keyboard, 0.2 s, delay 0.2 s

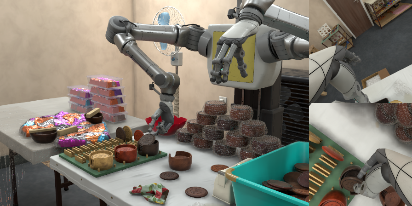R -9 460 1545, -57 65 -50, 49 76 43, 7, tips 16 34 134, 17 67 136, 7 47 80, -11 43 71. L 200 135 985, 0 100 0, 70 0 71, 104, tips 9 10 133, 25 -112 135, 6 -113 135, -11 -113 131. Base. Camera 560, 0 21 98, 100 0 0

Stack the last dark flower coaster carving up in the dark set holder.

R> a19 r11 w20 i6 l6
